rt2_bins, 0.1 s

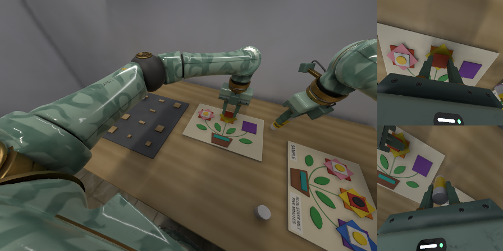R 623 -77 110, 22 15 -96, 76 -65 7, 29. L 638 102 39, 1 0 -100, 15 -99 0, 35. Base. Head 32 49. Camera 205 41 413, 56 35 -75, 52 -85 0

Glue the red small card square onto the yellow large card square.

0 128 128 128 128 128 128 211 128 127 124 128 128 128 180 128 128 128 128 128
